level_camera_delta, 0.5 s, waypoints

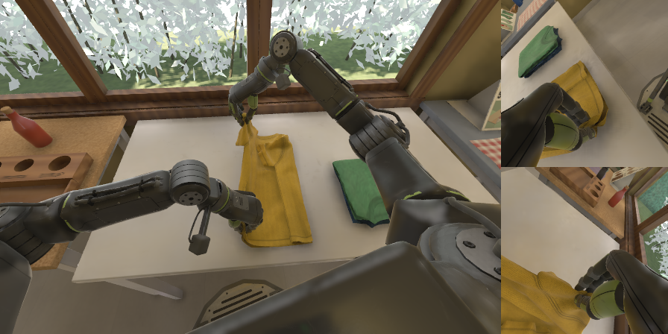R -22 394 484, -1 100 -1, -100 -1 -4, 0, tips 15 37 124, 21 52 126, 3 51 125, -13 47 122, -28 49 109. L -16 499 188, -7 100 -1, -99 -7 -9, 0, tips 14 -37 125, 19 -53 126, 4 -52 126, -13 -47 122, -28 -49 109. Base. Head -20 52. Camera 546, 0 79 61, 100 0 0

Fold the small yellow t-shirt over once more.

R495492501500499498500t503520492i499488495m501494497r500501500l500500500 L498499498500500500499t502476491i500516494m501507497r500500500l500499500 B500499500
